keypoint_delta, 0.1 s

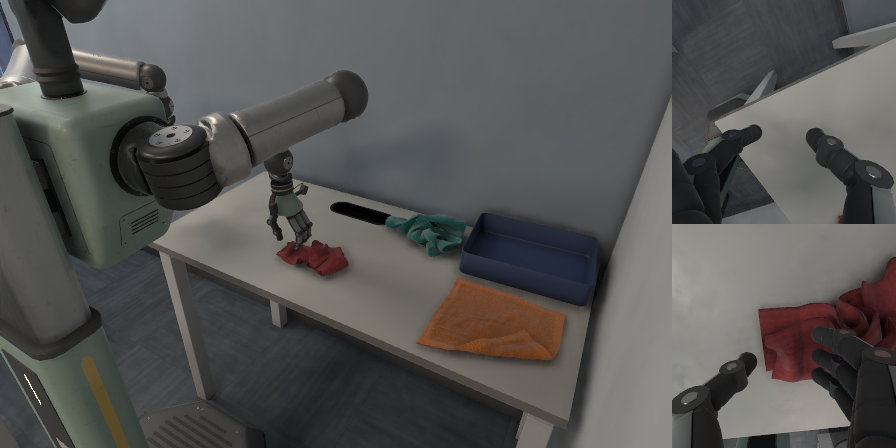R -140 681 1048, 6 100 -3, 86 -7 -51, 52, tips 0 -36 145, 23 34 147, 0 35 147, -23 34 146. L -504 592 1244, 0 100 0, 88 0 47, 42, tips 0 31 145, 23 -103 129, 0 -29 147, -23 -103 129. Base. Camera 726, -1 52 85, 100 1 0

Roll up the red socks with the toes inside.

R500515501498500502504499495t500499500m500500500r500500500 L500500500504500502496500497t500500500i500500500m500500500r500500500 B500500500
